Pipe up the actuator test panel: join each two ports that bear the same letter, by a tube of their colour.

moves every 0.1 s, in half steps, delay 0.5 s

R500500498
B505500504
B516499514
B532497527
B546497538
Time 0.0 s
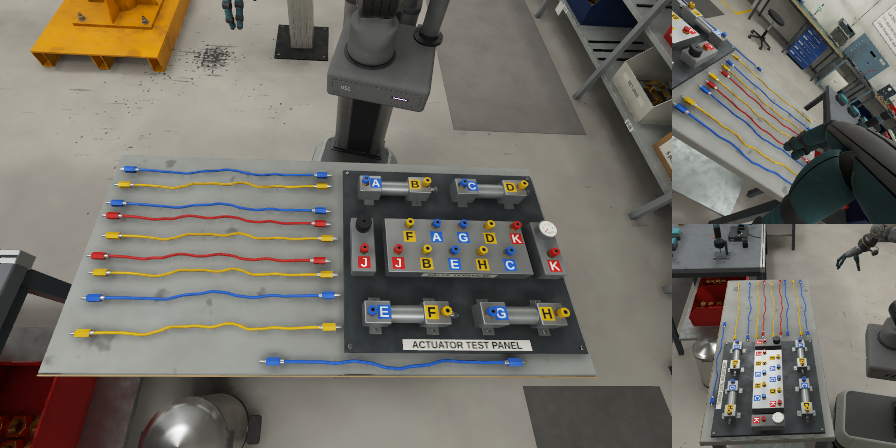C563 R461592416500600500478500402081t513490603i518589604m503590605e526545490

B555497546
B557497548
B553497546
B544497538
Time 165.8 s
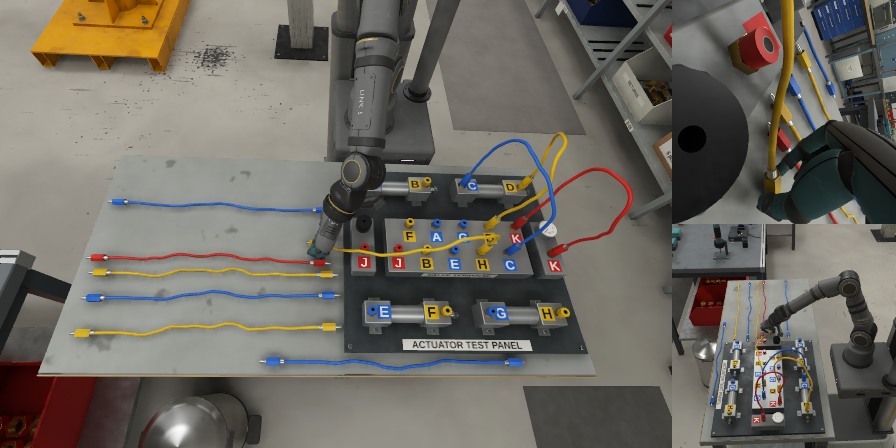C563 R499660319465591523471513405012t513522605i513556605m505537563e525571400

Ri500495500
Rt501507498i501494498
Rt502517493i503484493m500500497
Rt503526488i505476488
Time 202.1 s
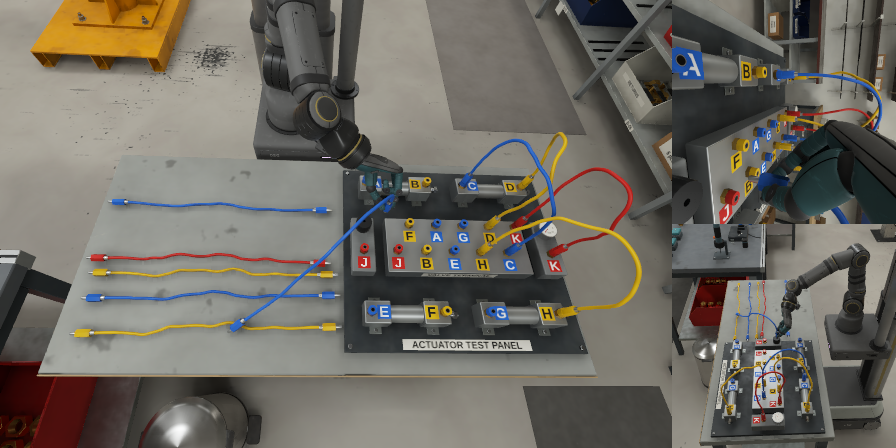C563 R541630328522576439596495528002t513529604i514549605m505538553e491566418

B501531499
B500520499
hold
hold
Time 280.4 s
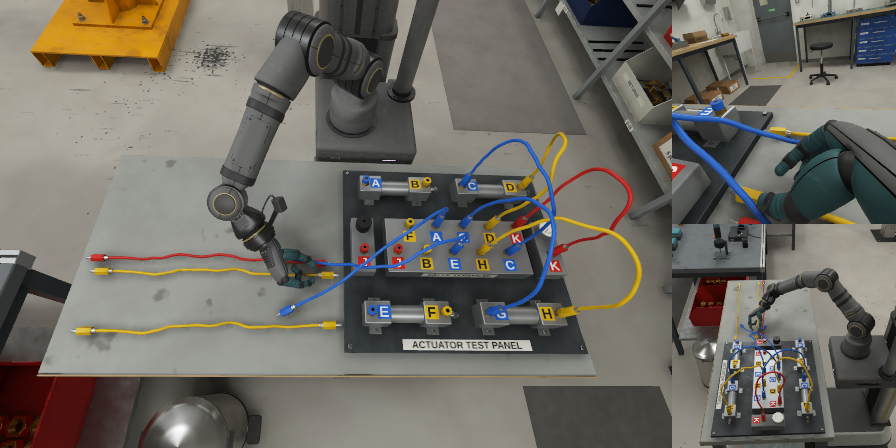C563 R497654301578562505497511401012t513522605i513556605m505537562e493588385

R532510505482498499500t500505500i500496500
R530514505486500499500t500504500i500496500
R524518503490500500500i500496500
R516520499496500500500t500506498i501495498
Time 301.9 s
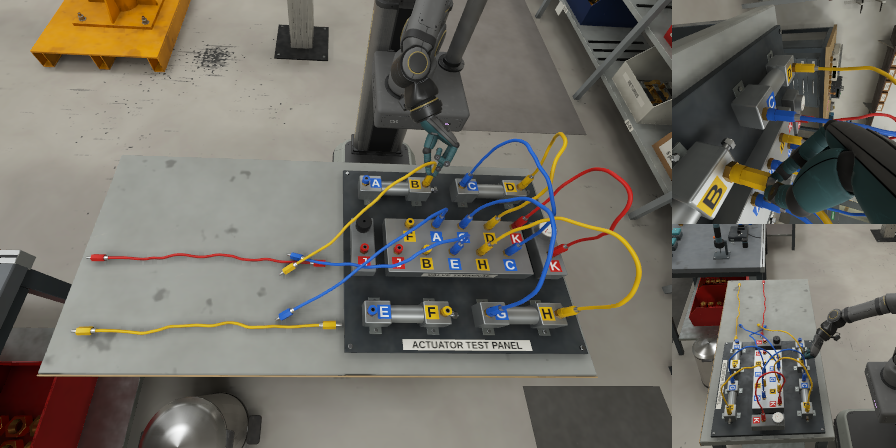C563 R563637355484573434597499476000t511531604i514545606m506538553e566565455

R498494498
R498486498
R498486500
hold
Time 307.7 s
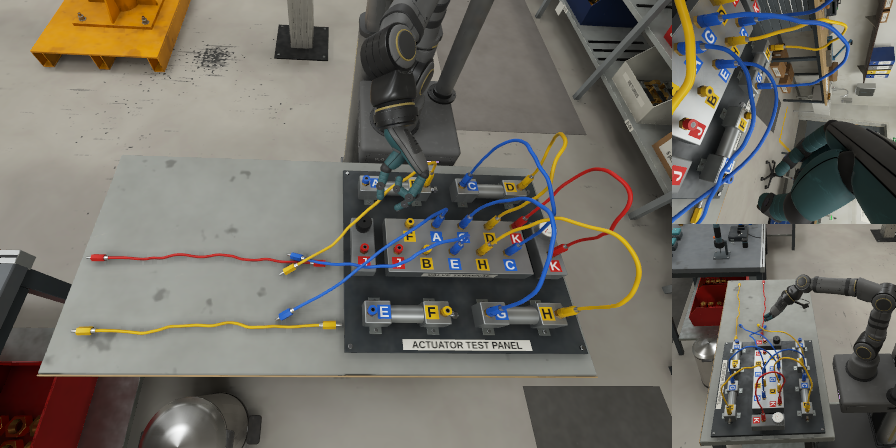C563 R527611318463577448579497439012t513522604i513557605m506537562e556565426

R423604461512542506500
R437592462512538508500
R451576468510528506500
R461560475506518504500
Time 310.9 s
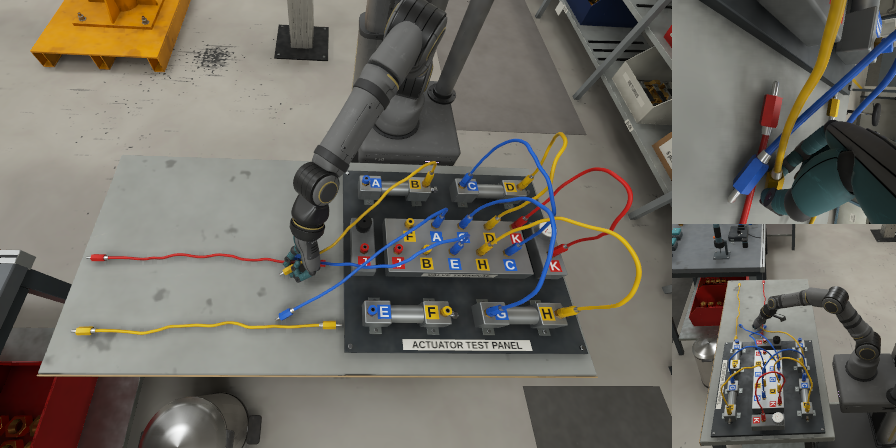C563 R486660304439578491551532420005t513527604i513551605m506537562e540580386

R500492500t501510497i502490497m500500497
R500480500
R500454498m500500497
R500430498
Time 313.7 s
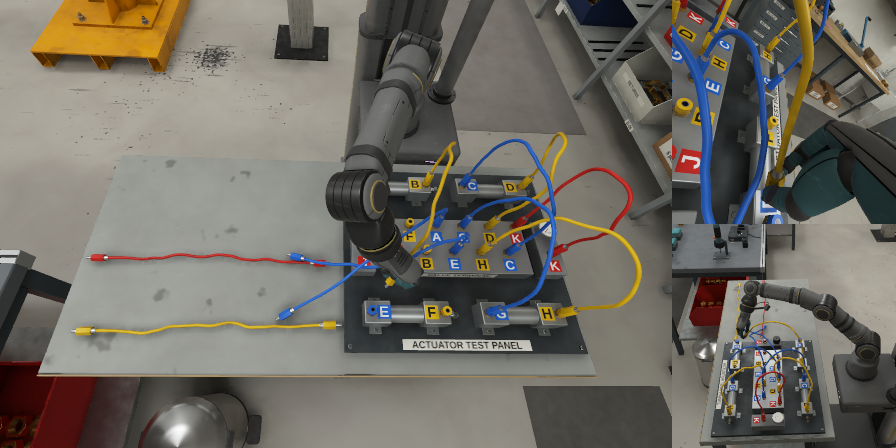C563 R539631293500600507584504446002t513529604i513549604m506538553e540590376

R532526543524484487500e512504494
R519536525516490491500t503519492i504481492
R506530510508494496500t502511496i502489496
R502516504
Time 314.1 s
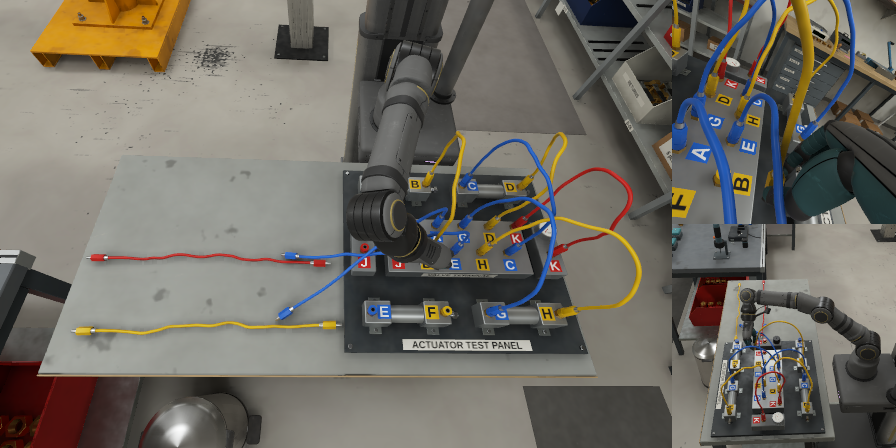C563 R553633306513594531592500462002t512529604i513550604m506538553e541591374

hold
hold
hold
R500498500500488500500
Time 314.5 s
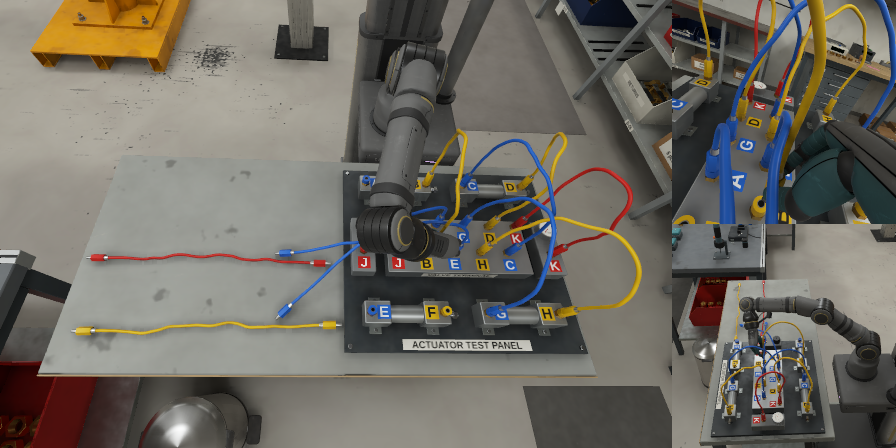C563 R558638312515589542595498469002t512529604i513550605m506538553e543592373

R500498500500474500500
R502498498500464500500
R502498498500464500500
R500500500500474500500
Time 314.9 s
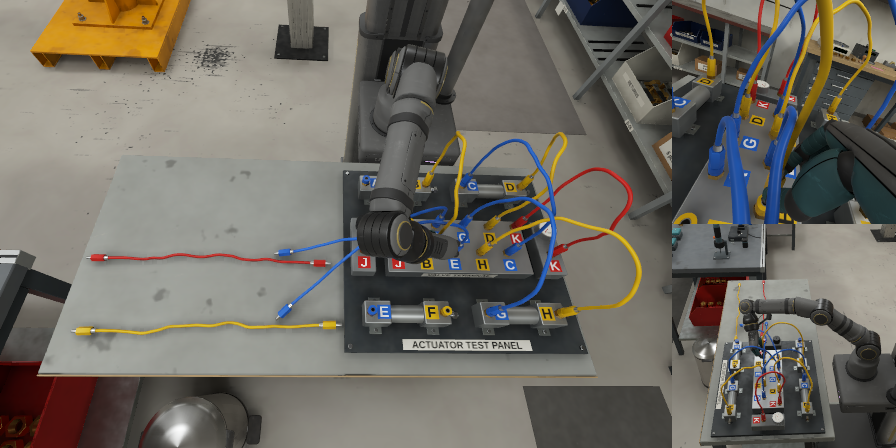C563 R558638312515589542595498470003t513529604i513550605m506538553e543592373

hold
hold
hold
R500500500
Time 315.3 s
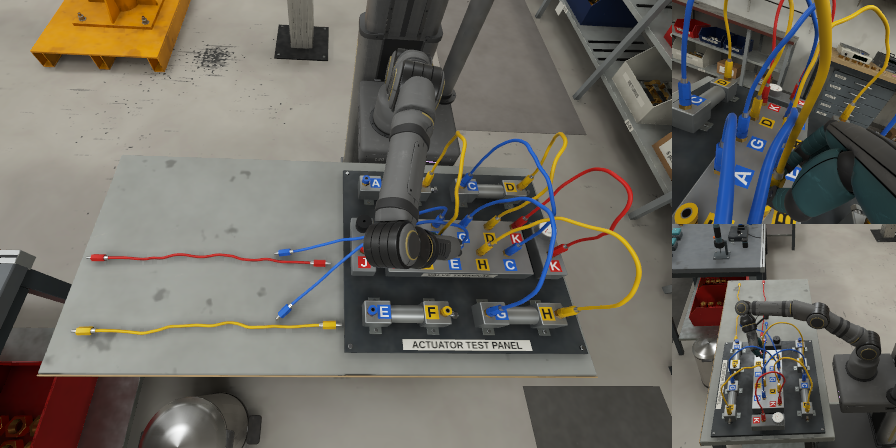C563 R558638312507589544599498487003t513529604i513550605m506538553e543600368

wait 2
R500504502504500502500
R500510502506500506500
R500512502
R500508500
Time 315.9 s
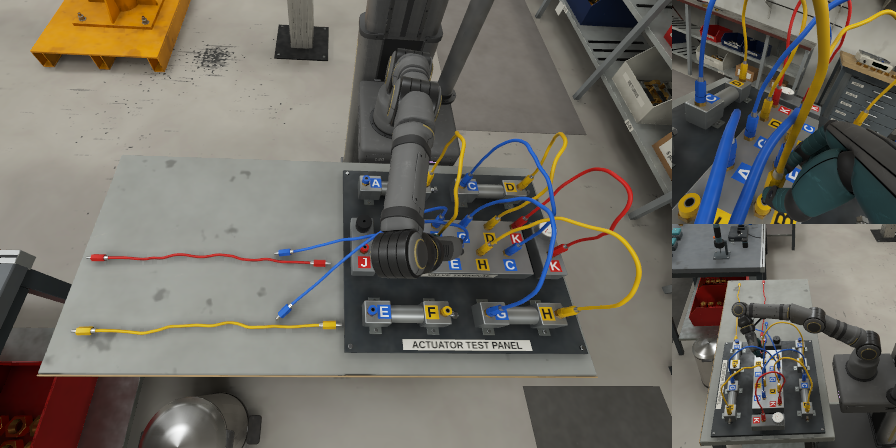C563 R558638312505589545600498493003t513529604i513550605m506538553e543603367

R500506500
R500506500
R500508502
R498510502
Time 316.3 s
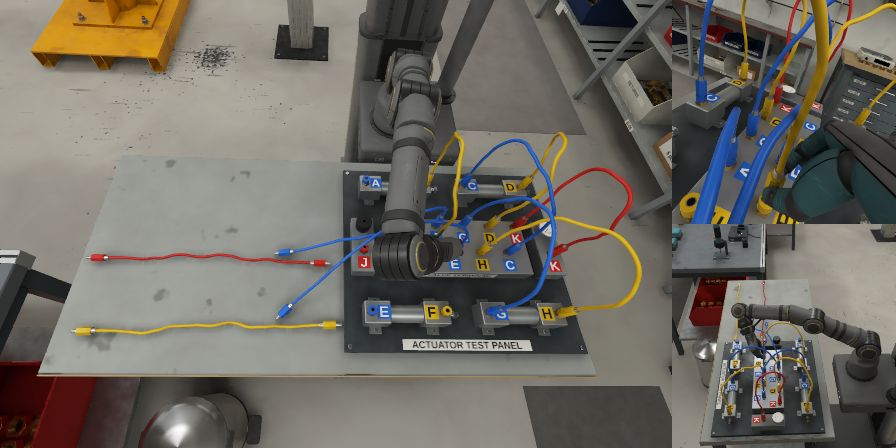C563 R558640312503588547600501493003t513529604i513550605m506538553e544604366

hold
Rt500515495i502486495
Rt501517494i503483493
Rt501520493i503481492
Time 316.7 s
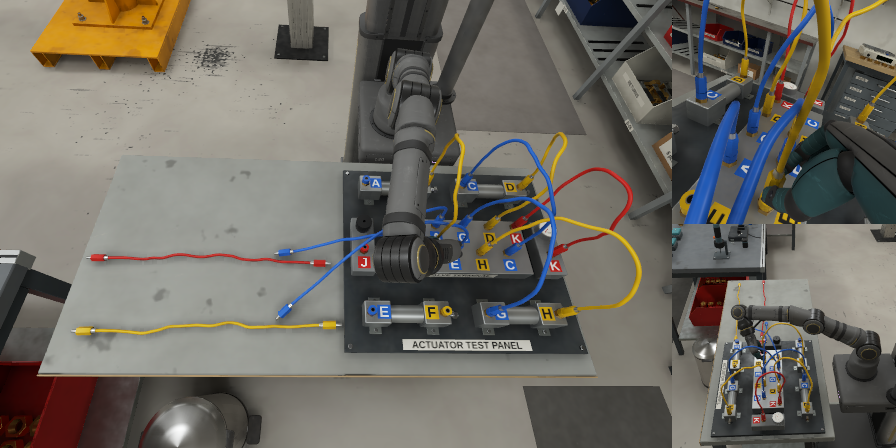C563 R558641312503588547600501493003t513529604i513550605m506538553e544604366

R500504498t501522491i503478490
Rt502525489i502476488
Rt503526488i500475487
hold
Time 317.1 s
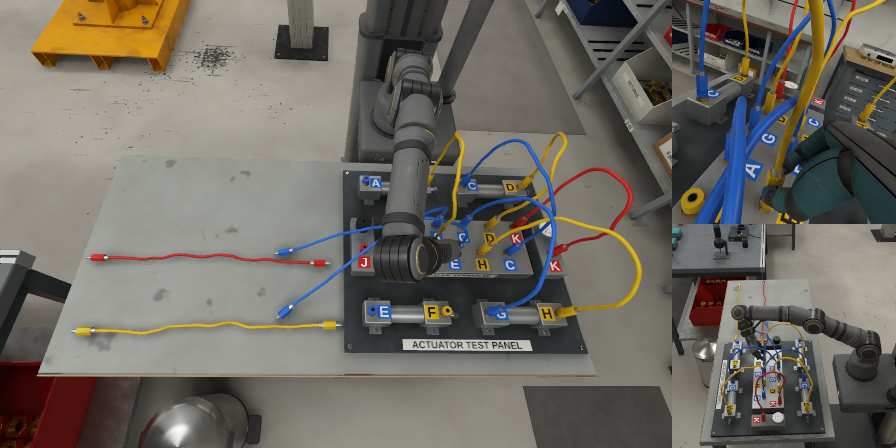C563 R558641313503588547600501493002t513529604i514550605m506538553e544603366

Ri504476488
hold
hold
hold
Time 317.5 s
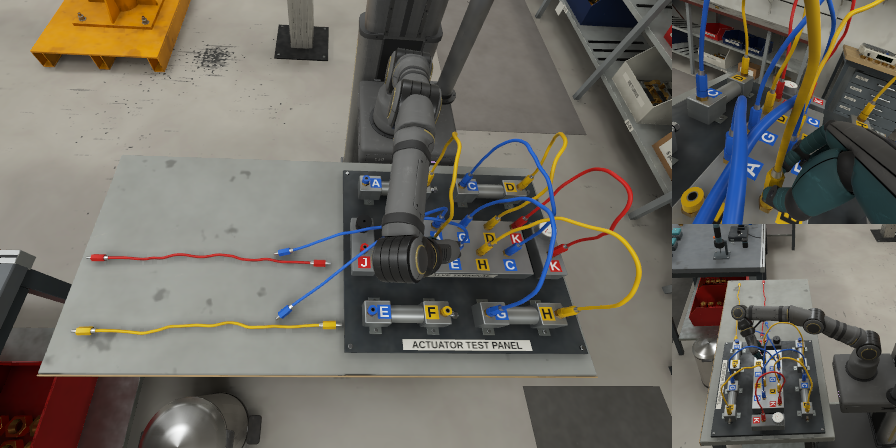C563 R558641313502588547600501493002t512529604i514549605m506538553e544604366

R500508500
R500514500
R498518500
R498520498
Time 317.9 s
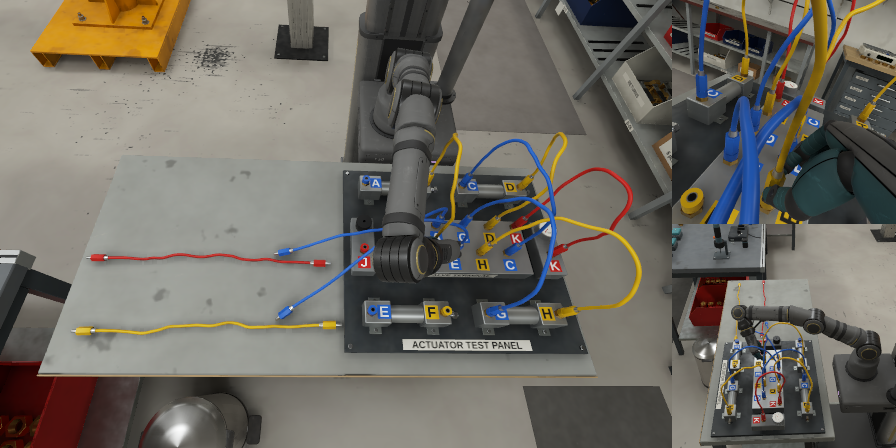C563 R558641313502588547600501493002t512529604i514549605m506538553e544604366

hold
R498516498
hold
hold
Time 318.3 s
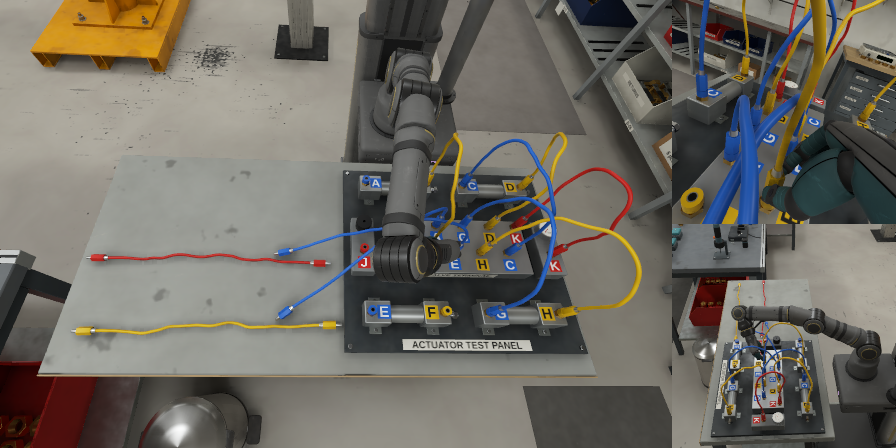C563 R558642313503588547600501493002t513529604i514549605m506538553e544603366

R498518500
Rt501520492i503481492
R498512500t500507498i501493498
R498504498t500499500i499500500
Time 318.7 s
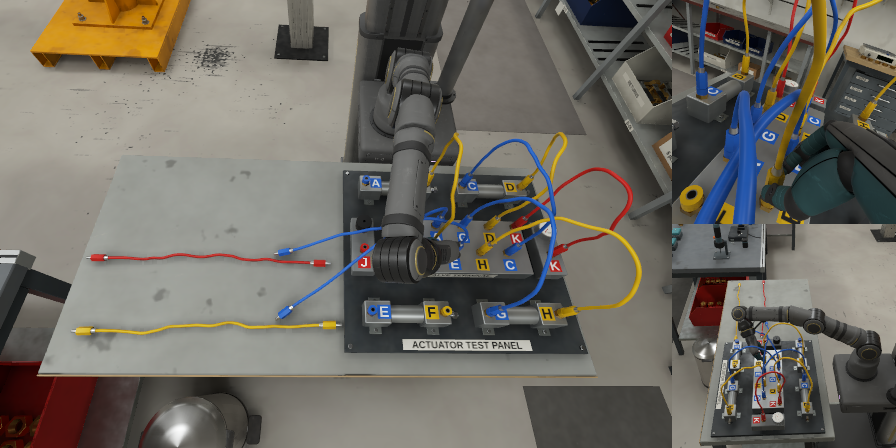C563 R558643313503588547600501493002t514529604i514549605m506538553e544604366

R498496496502500500500i499501500
R500486494504500500500t500498500i500501500
R500484492t500498500i500502500e486536489
R500486494t500498500i500502500e484530491
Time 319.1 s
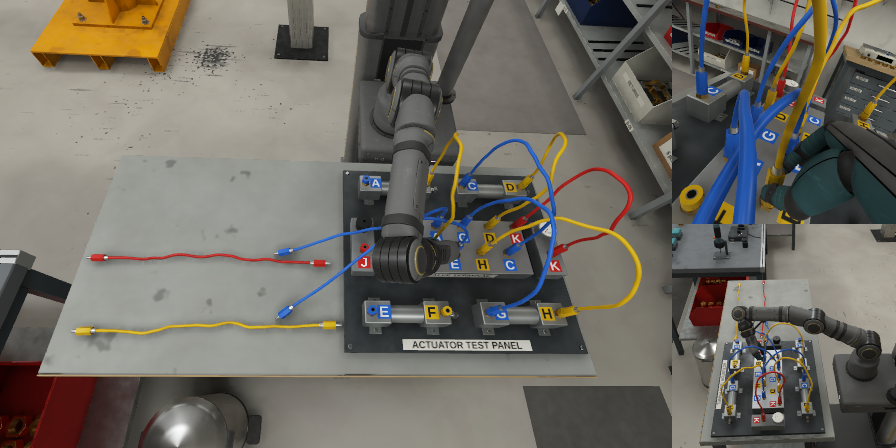C563 R558643313503588547600501493002t515529604i514550605m506538553e544604366

R496492496500502498500t500498500
Rm500500501
Rt499498500i500501500m500499504
Rm500498506
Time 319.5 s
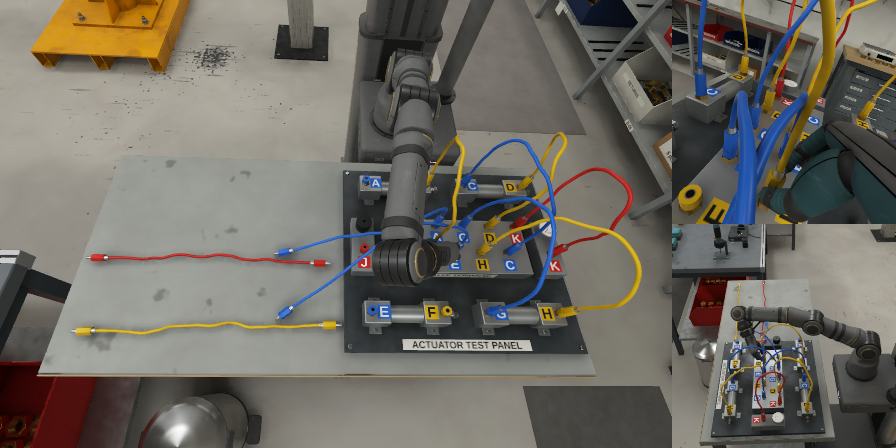C563 R558642312502587549600501493007t514526604i514552605m506538553e543607365

Rt499499500i500501500m499499506
Ri499501500m500499504
Rm500499503
R500498500m500500502
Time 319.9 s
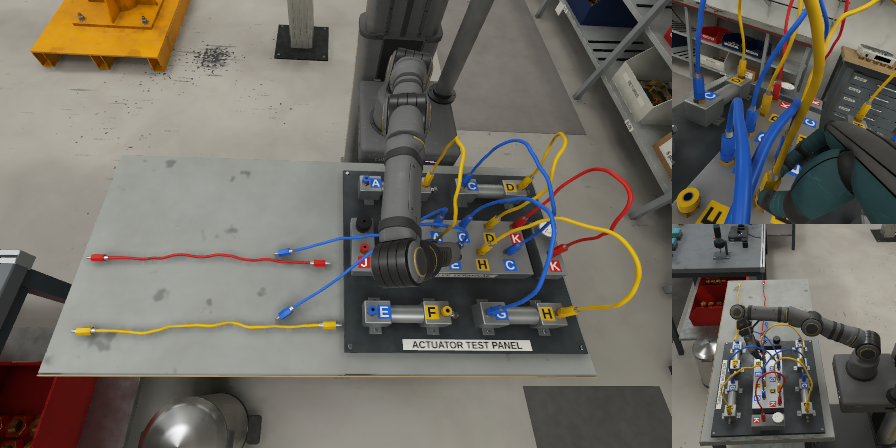C563 R557641311504587549600500492009t514524604i513554605m506538554e541609365

R500492498498506500500
R498484496496512500500t499500500m500501501
R498480498496512500500m500501501
R498482502498508500500
hold
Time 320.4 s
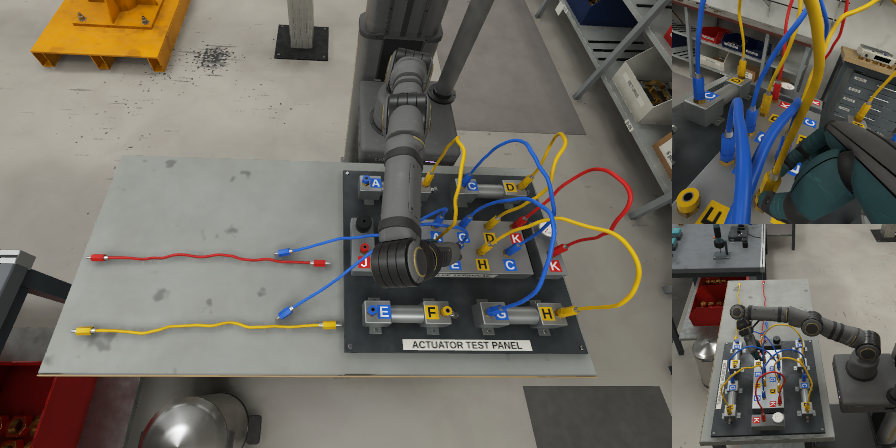C563 R557641311504587549600500492010t513523604i513555605m506536561e541609365

hold
R500498502
hold
hold
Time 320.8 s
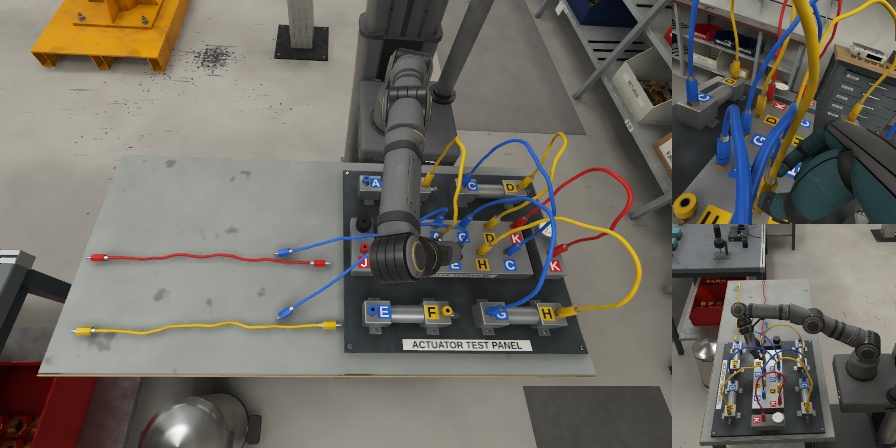C563 R557638311506588547599500487010t513523604i513555605m506537562e540604367

R500496500
R500494502t500502500i500497500
Rt500504500i500495500
Ri501495500
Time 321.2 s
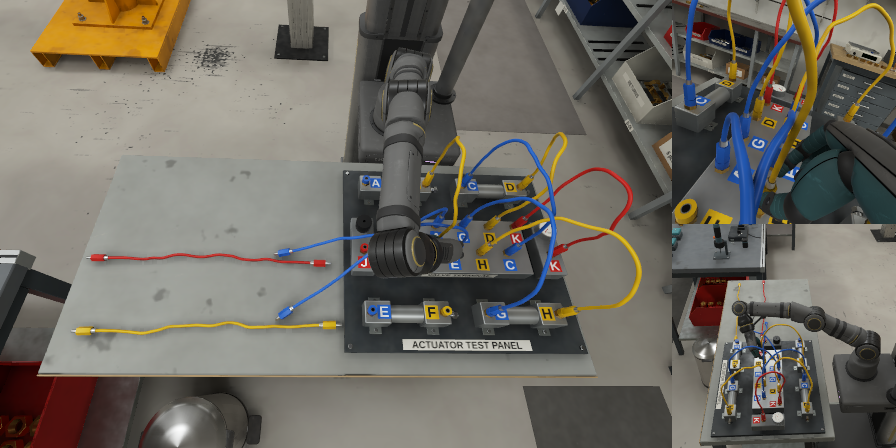C563 R557637311506588547599500486010t513523604i513555605m506537562e540603367

Rt500504500i501495500
Rt500503500i501495500
Rt500503500i500495500
Rt500504500i500495500
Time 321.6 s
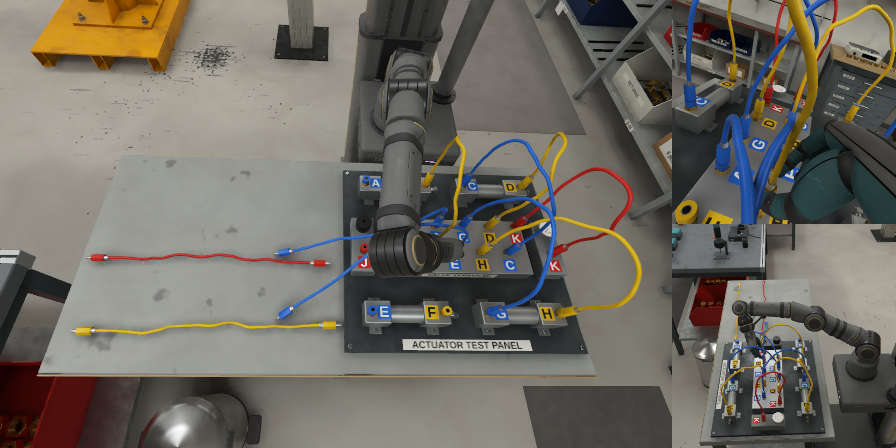C563 R558637311506588547599500486009t513524604i513554605m506537562e540603368

Rt500499500i500498499
Rt501510497i502489496m500500499
Rt502519493i504480491m500500497
R500500500t503525489i505475487
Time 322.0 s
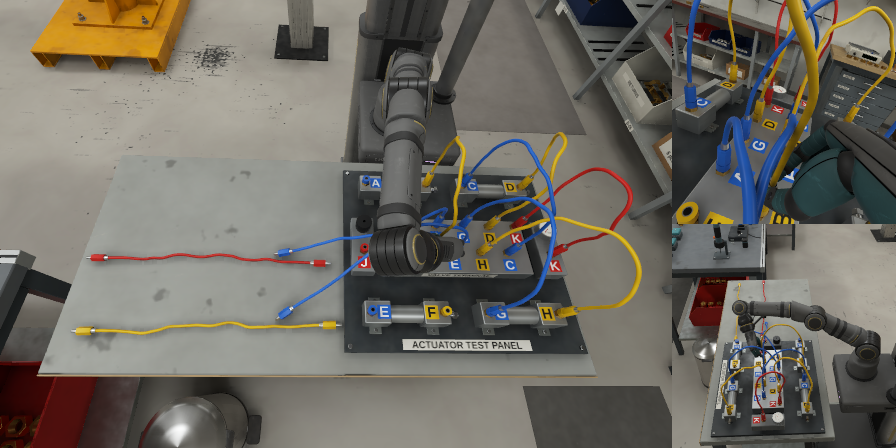C563 R558637312506588547599500486001t513528604i514548606m506537562e540602368

R500504502m500500497
R500508502m500500497
R498512504t502522491i504478489
R498516502t502524490i505476488m500500497
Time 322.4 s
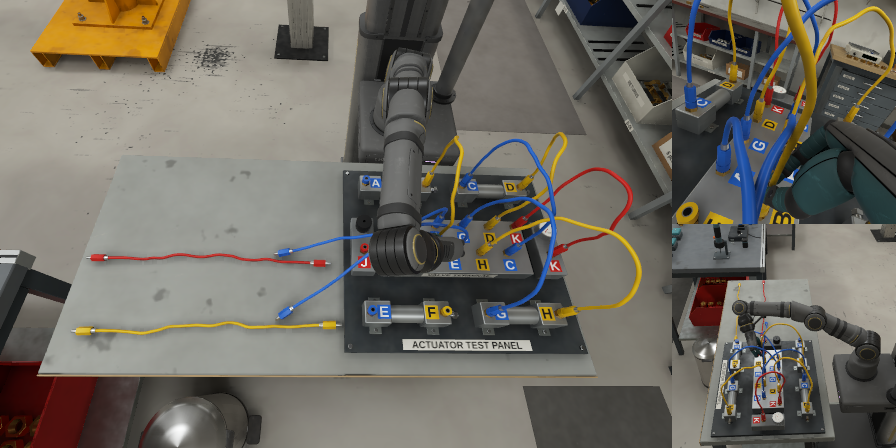C563 R558637312506588547599500486000t513529604i514545605m506537562e540602368

R498518502
R498518500m500500498
R498518500i505476487m500500498
hold
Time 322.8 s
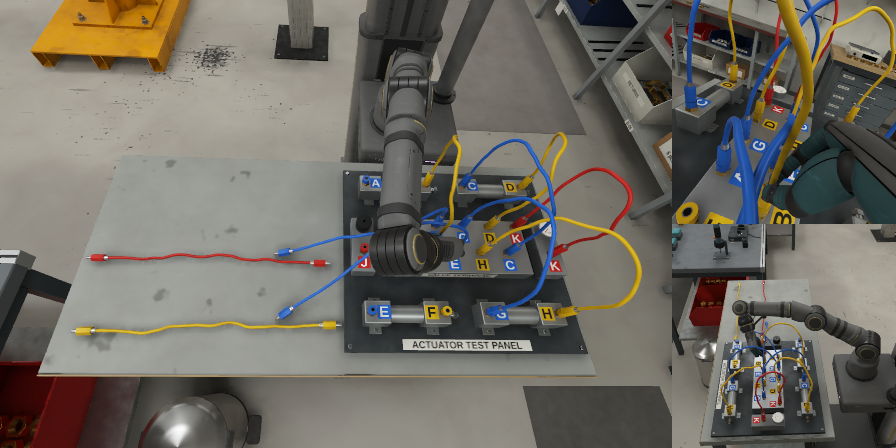C563 R558637312507588546599500486000t513530604i514545605m506537558e540602368

hold
Rm500501499
hold
hold
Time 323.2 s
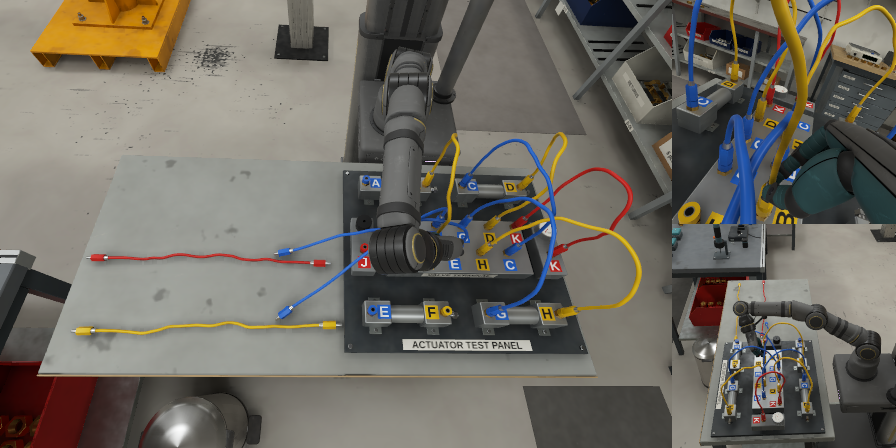C563 R558638312507588546599500486000t513530604i514545606m506537555e540601368

R500520498
R502524498
R502526498
R502528498
R500530498
R498528500
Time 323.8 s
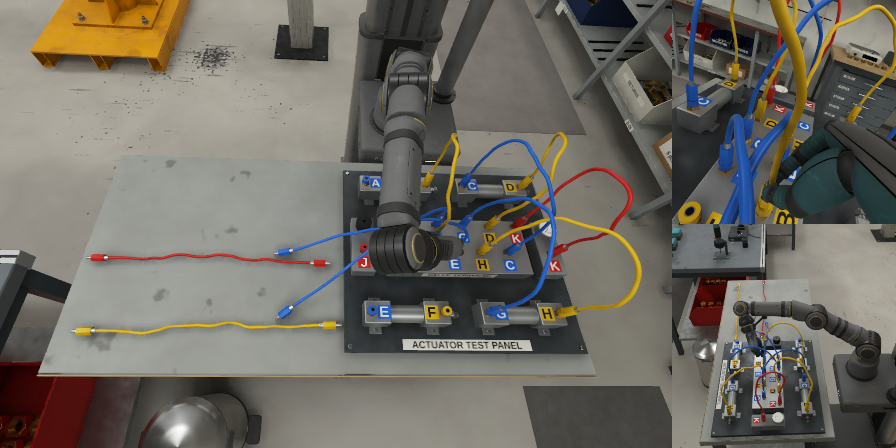C563 R558638312507588546599500486000t513530604i514545605m506538553e540601368

hold
R496526500
R498514500
R498500498
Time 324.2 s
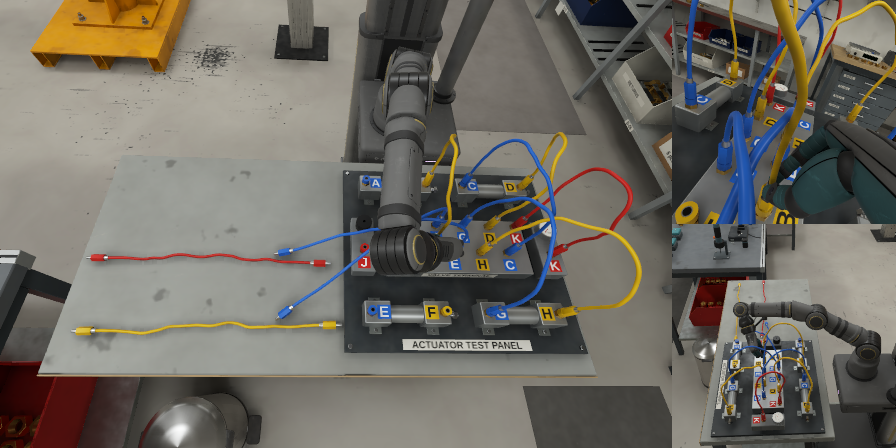C563 R558639312507588546599500486000t513530604i514545605m506538553e540601368

R500492498
R500486500
R500486500
Rt502518493i504482492m500500499
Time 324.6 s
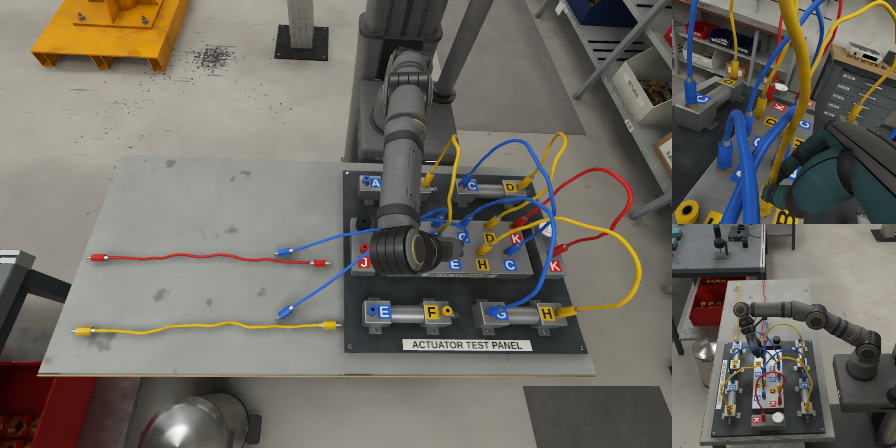C563 R558639312507588546599500486000t513530604i514545605m506538553e540601368

Rt501515494i503484493
Rt501512496i503486495
Rt500507498i501491497m500499502
Rm500499504
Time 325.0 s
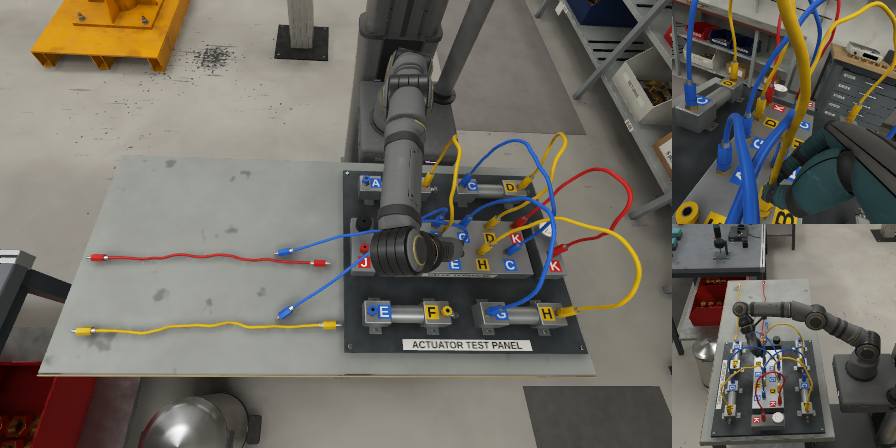C563 R558638312506588547599500486000t513530604i514545606m506538553e540601368

Rt501508498i499492497
Rm500500503
hold
Rt502509497
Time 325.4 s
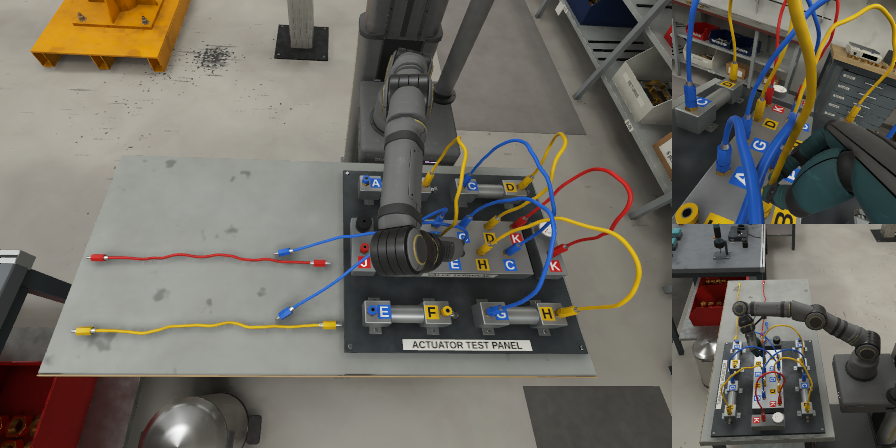C563 R558637312506588547599500486000t513530605i516544606m506538553e540601368

Rt502508498i501494498
Rt502502499i500501499m500500502
Rt501495500i499509500m500500504
Rt501493500i499511500m500500505
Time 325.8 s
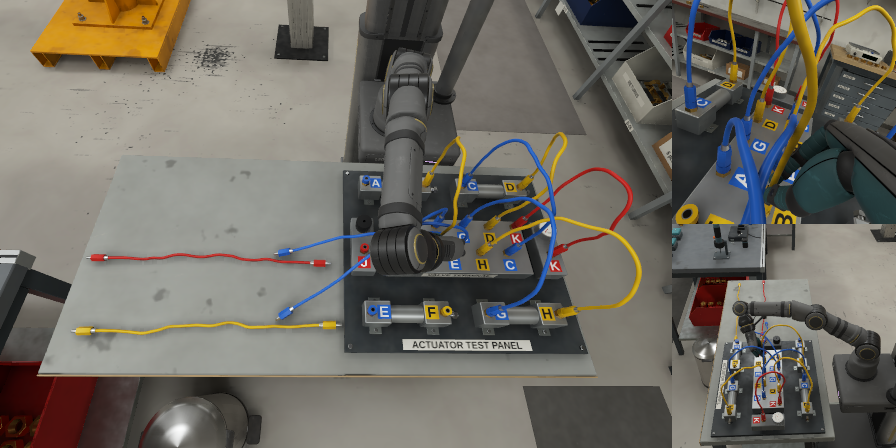C563 R558637312506588547599500486000t511529605i514544606m506537557e540601368

Rt501492500i499511500m500499503
Rt501496500i500506500m500500501
Ri500502500
hold
R496492494496502500500
R493480486490508502500
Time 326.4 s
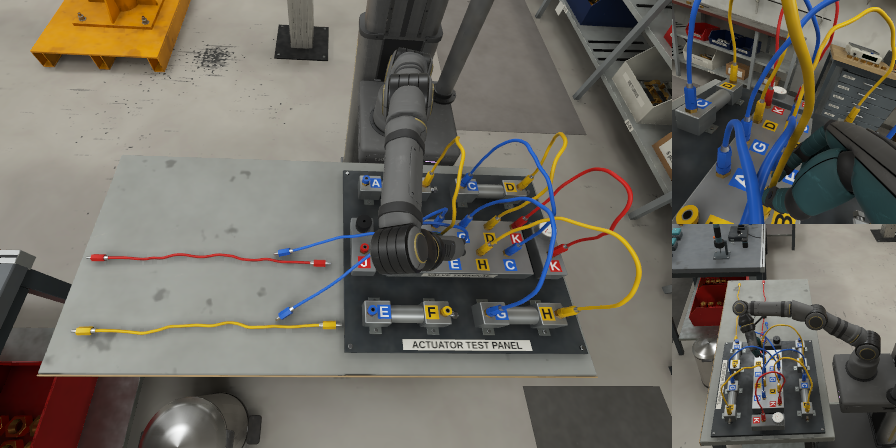C563 R558637312507588547599500486008t512525605i513553606m506537562e540601368

R489474476480516505500
R485480471468526507500
R479488467456536512500
R473494465451542516500
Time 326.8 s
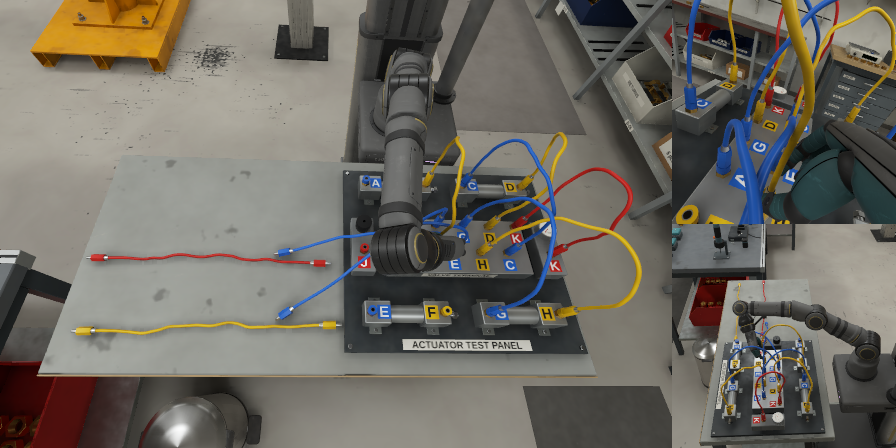C563 R558636312507588546599500486012t513522605i513557606m506537562e540601368

R471496463449544520500
R469498461449544524500
R464498459449544528500
R460498457451544532500
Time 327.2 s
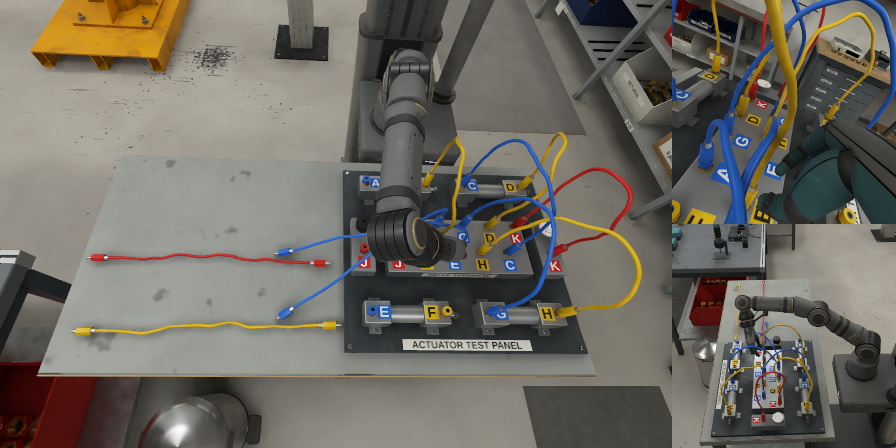C563 R556633306508595530596500472012t513522605i513557606m506537562e539593374

R450500456455542534500
R436500452457540536500
R412502453465530531500
R382504460475518523500
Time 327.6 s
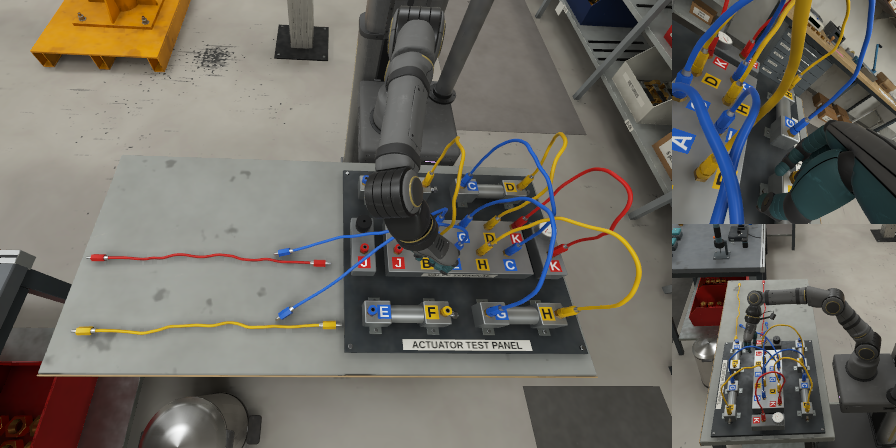C563 R550633299499600498585500447012t513522605i513557606m506537562e541579387

R359512471485506515500
R347522486
R352536495492504508500
R364550501490514512500
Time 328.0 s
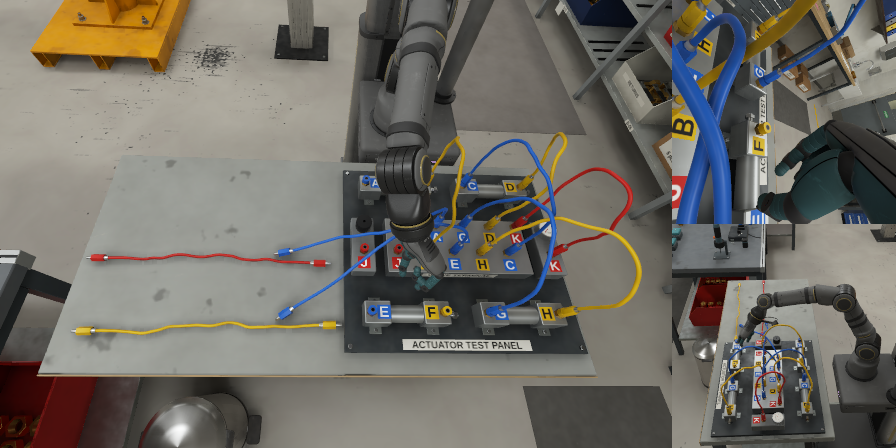C563 R539633290476594476570500429012t513522605i513557606m506537562e544574393

R384556500487524520500
R406558499485528523500
R428554497487526520500
R448550492491520516500
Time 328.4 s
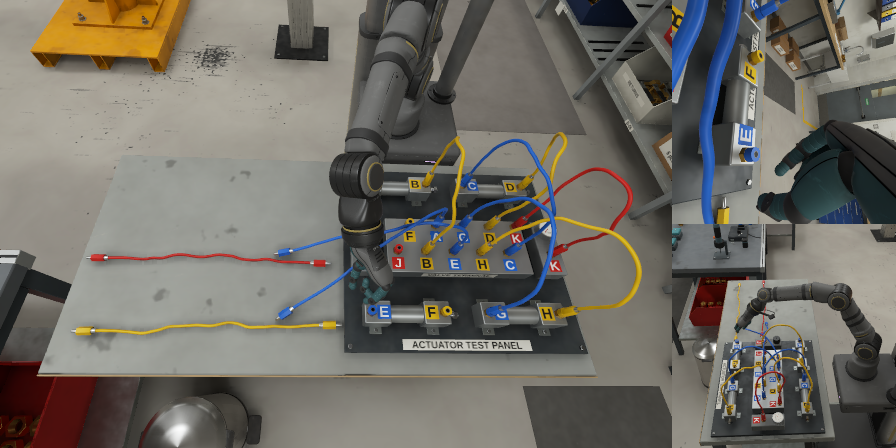C563 R513636286469590470568499427012t513522605i513557606m506537562e536579389

R468538491494512510500
R484522493
hold
hold
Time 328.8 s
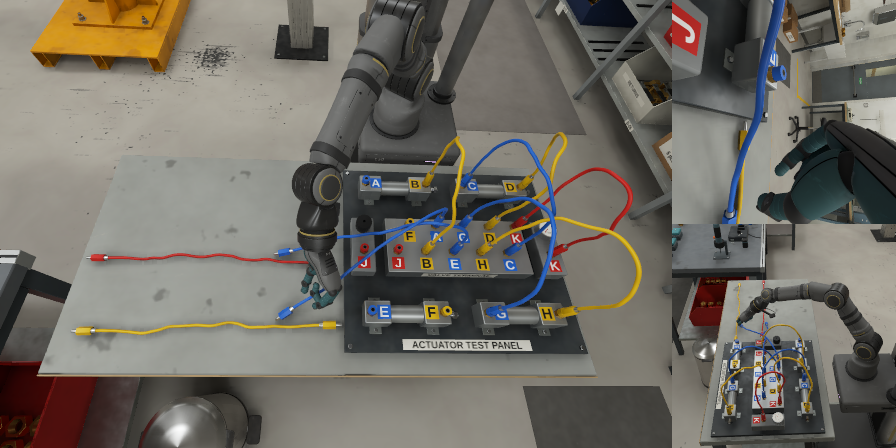C563 R495646286454583469556500417012t513522605i513557606m506537562e531582388

hold
R494508494500502496500
R486520491500504490500
R478534487499506486500
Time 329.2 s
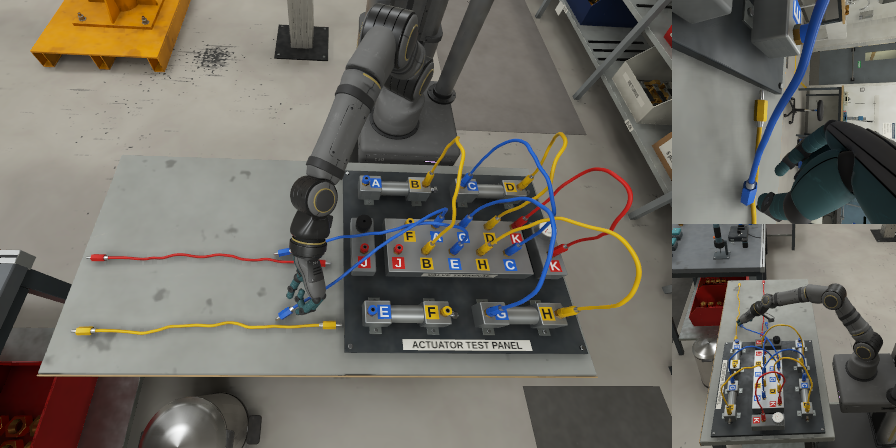C563 R490651285449580469552500415012t513522605i513557606m506537562e529584387

R475540485499506486500
R478534487
R484524491
R492512494
hold
